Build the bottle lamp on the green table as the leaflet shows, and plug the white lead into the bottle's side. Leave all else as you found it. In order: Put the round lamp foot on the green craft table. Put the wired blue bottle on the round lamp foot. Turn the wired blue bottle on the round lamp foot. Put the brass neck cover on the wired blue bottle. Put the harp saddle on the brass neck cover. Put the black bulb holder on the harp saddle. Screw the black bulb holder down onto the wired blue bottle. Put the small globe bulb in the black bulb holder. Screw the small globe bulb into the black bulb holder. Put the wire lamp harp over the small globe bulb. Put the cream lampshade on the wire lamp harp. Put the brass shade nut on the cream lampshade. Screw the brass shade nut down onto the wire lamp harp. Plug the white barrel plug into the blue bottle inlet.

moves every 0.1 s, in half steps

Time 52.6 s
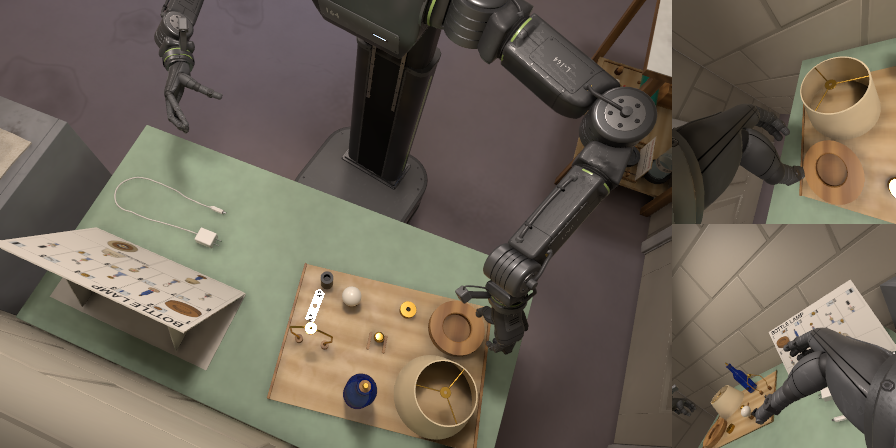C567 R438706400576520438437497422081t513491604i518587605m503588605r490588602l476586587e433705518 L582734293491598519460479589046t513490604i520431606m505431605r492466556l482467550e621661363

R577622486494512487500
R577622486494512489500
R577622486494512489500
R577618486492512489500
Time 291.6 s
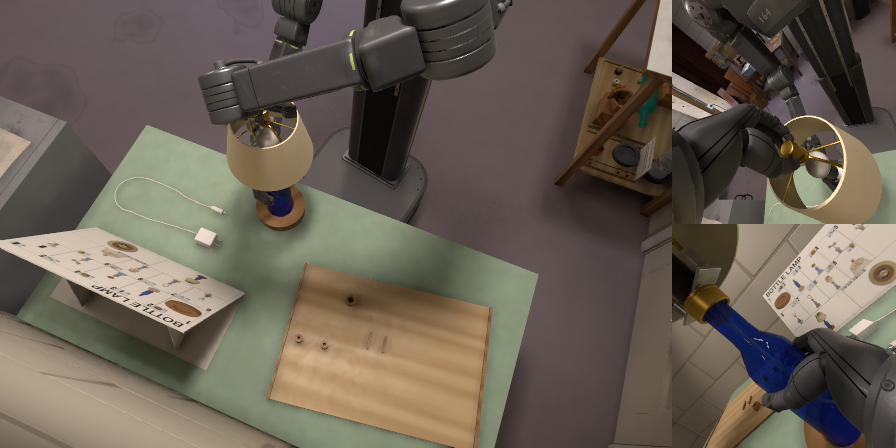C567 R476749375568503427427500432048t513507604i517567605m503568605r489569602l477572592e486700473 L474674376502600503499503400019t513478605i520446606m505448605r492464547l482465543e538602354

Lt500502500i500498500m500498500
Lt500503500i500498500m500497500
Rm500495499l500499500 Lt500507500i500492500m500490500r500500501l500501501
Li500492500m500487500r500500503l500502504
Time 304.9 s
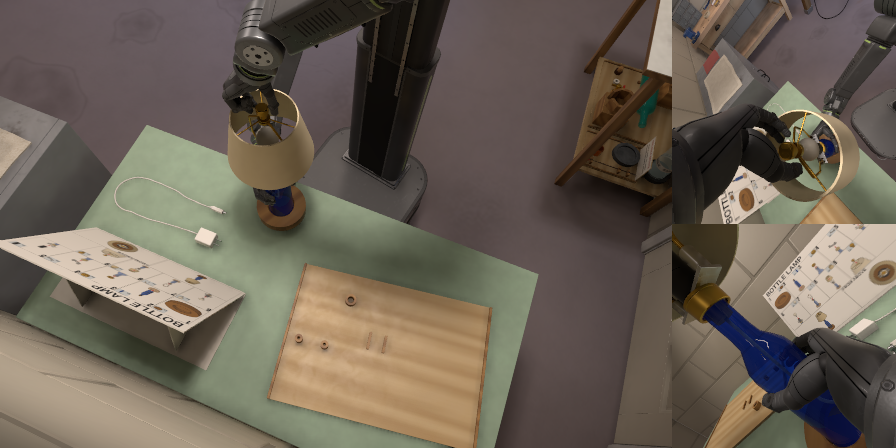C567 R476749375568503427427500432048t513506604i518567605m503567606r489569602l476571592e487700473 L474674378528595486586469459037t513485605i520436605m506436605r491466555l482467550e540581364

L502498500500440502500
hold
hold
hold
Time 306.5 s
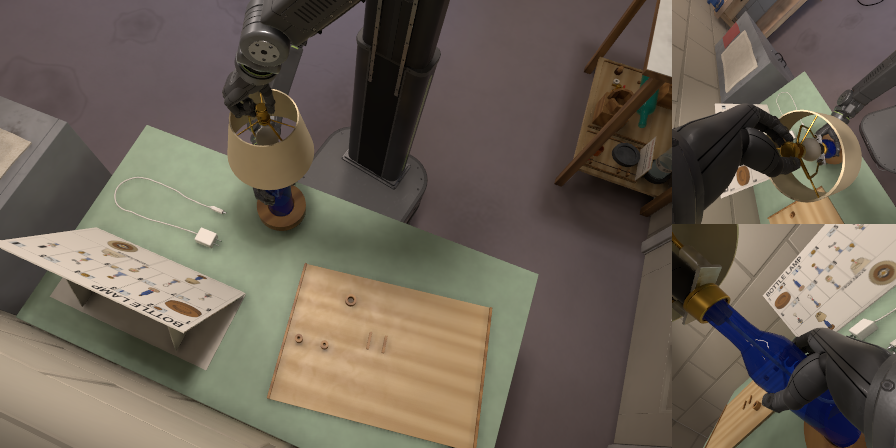C567 R476749375568503427427500432048t513506604i518567605m503567606r489569602l476571592e487700473 L474674377530595493593469480021t513479605i520445606m506446606r491466555l482467550e536574372

L503500504500562500500t501486496i499506498m499504498r500500498l501500498
L503500506500596500500
L505498503500620500500m500505498r500500497e527600416
L507498503500634498500t501485496i499509498m500507498l501500498
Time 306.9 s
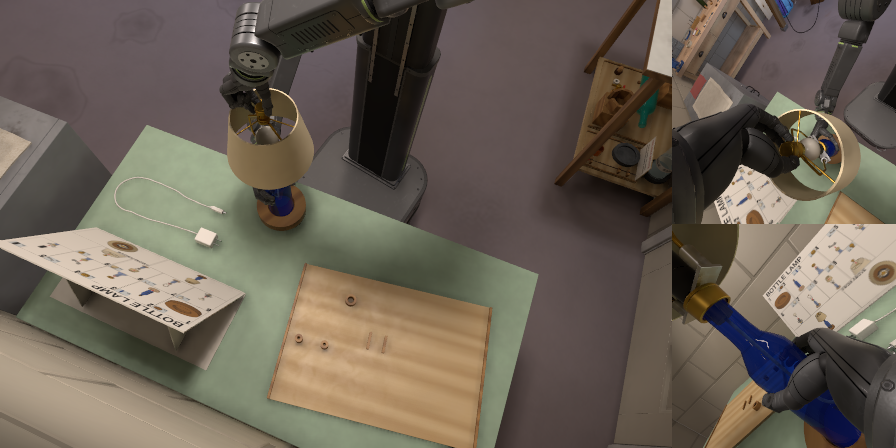C567 R476749375568503427427500432048t513506604i518567605m503567606r489569602l476571592e487700473 L474674378522595478569469435018t513476604i520445605m505446605r492466553l482467548e540584362

L506498501500640500500t501483495i499510497m500508497r500500498
L507498503500642500500t501482494r500500498l500500498
L505498503500642500500r500500498l500500498
L505498503500642498500r500500498e464538503
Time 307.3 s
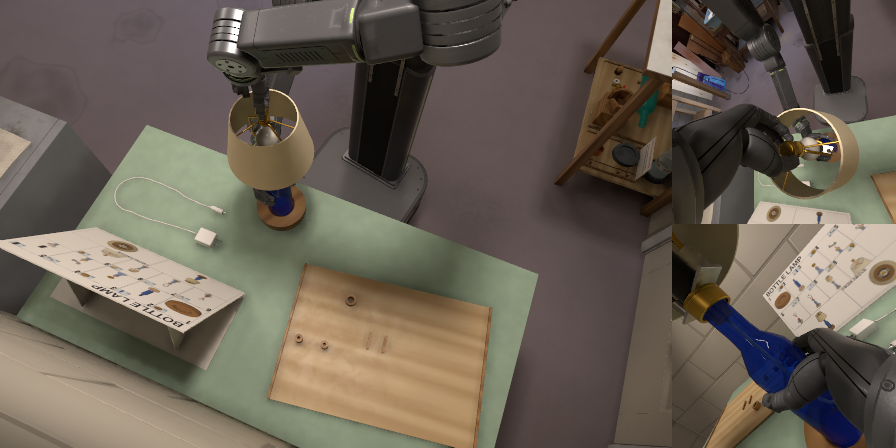C567 R476749375568503427427500432048t513506604i518567605m503567606r489569602l476571592e487700473 L474674377503595468510468406017t513476604i520446605m505446605r492466551l482467546e539598355

L506498501500642498500i498510497m500508496r500500498l500500498
Rm501495499 L506498501500644498500e458496524
L506498501500640498500e456472537
L504496499500628498500t500483495r500499498l500499499e460462540
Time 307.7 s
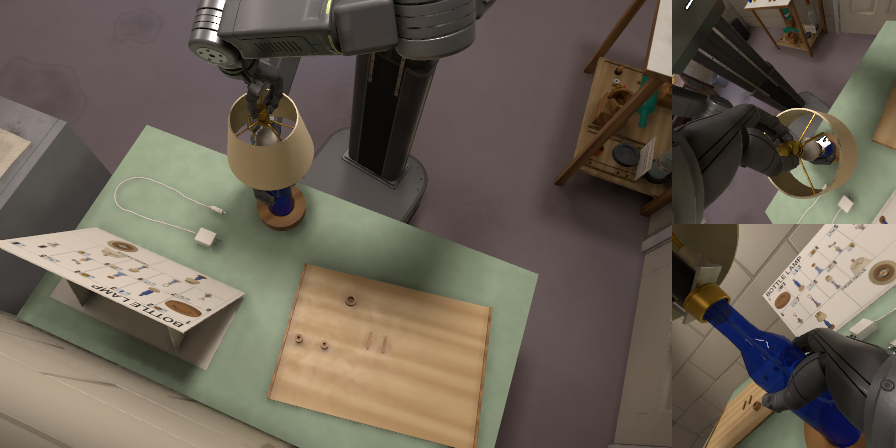C567 R476749375568503427427500432048t513506604i518567605m504567605r489569602l476571592e487700473 L474674377477595478431468435017t514475604i520446605m505446605r492466549l482467544e533599358

L502496500500610498500t500487496i499508498m500506498r500499499e469458540
L502496500500576498500t500496499i500503499m500502499r500500501l501500500
L504498501500542500500t500501500i500499500m500499500r500501501l500501501
L504498501m500499500
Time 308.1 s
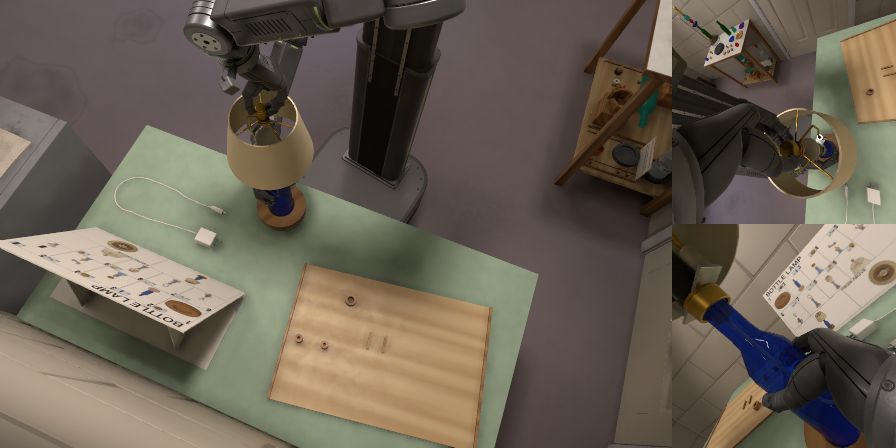C567 R476749375568503427427500432048t513506604i518567605m504567605r489569602l476571592e487700473 L474674378471595489410469469019t514476604i520446605m505444605r492467549l482467544e529594363

Lt500502500i500497500m500499500
Lt500503500i500497500m500498500
Lt500506500i500493500m500495500r500500501
Lt499508500i500492500m500492500r500500503l500500502
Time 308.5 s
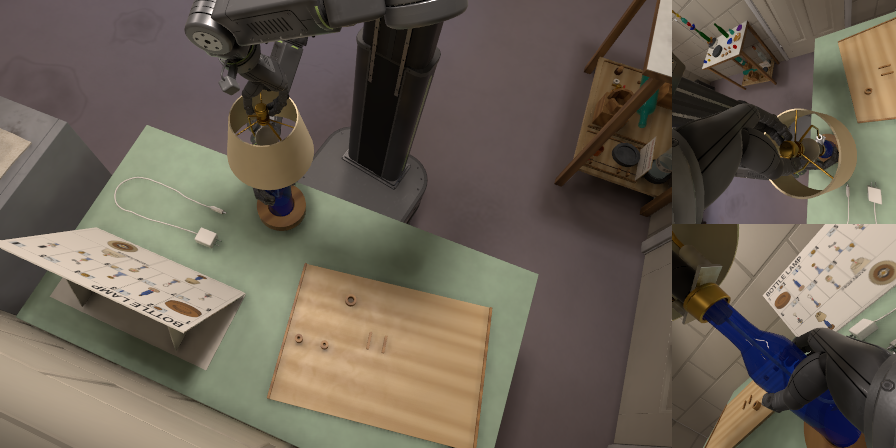C567 R476749375568503427427500432048t513506604i518567605m504567605r489569602l476571592e487700473 L474674377470595489410468470028t514481605i520440605m505440605r492467550l482467545e529593363

Lt499506500m500494500l501500503
Li500497500m500497500
Lr500500502
L502498500l500500501
Lr500500502l500500501
Ll500500501
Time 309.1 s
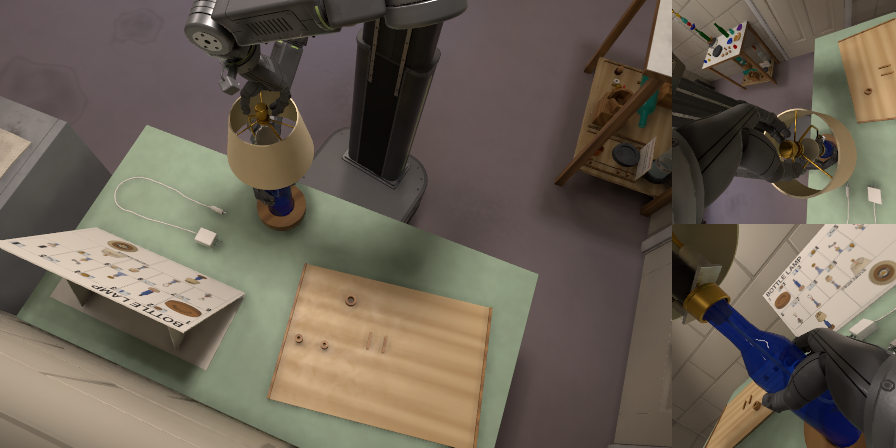C567 R476749375568503427427500432048t513506604i518567605m504567605r489569602l476571592e487700473 L474674377470595489410468469037t513485605i520436605m505436605r492467554l482467548e529593363

Ll500500501
Lr500500501l500500502
hold
Lr500499501
L500500502500482500500e497496505
L500500502500452500500
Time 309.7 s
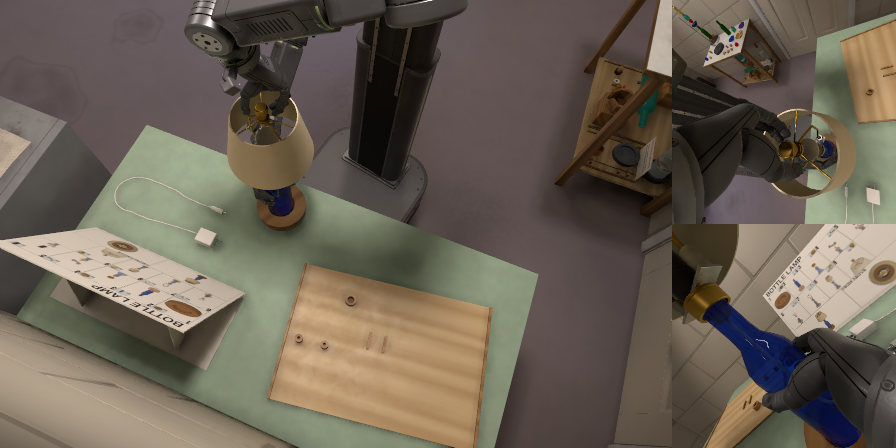C567 R476749375568503427427500432048t513506604i518567605m504567605r489569602l476571592e487700473 L474674377471595488412469465037t513485605i520436605m505436605r492466555l482467550e529593363

L501500504500416500500
L499500504500386500500
L499498504500370502500e525502481
L497498505500362502500e538522465
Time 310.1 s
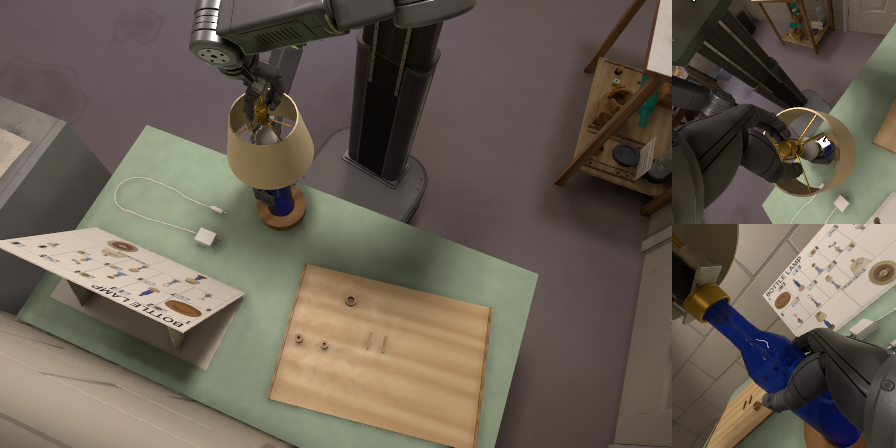C567 R476749375568503427427500432048t513506604i518567605m504567605r489569602l476571592e487700473 L474674377483595472450468420037t513485605i520436605m505436605r492466555l482467550e531592362

L499498504500360502500e550538452
L498500502502358502500
L498500500502358502500
L496498501502356502500
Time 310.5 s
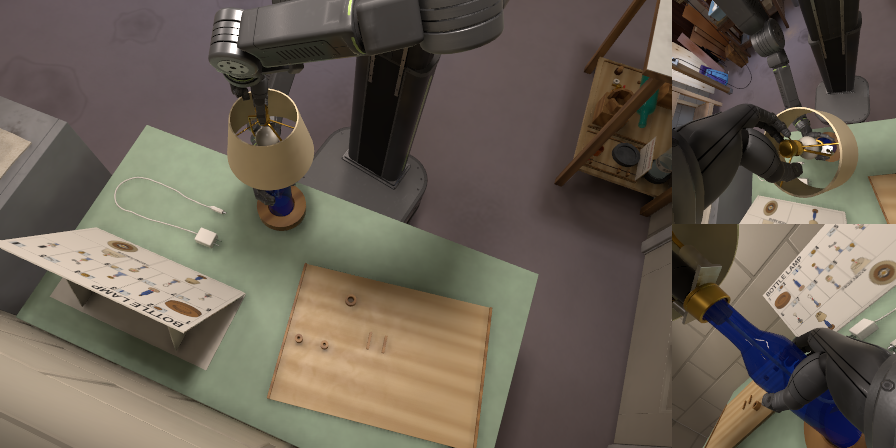C567 R476749375568503427427500432048t513506604i518567605m504567605r489569602l476571592e487700473 L474674377508595469524468408037t513485605i520436605m505436605r492466555l482467550e539595357

L496496501502356502500e523452514
L496498501500358502500e513440528
L498498500500366502500
L498498500502378502500e472412578
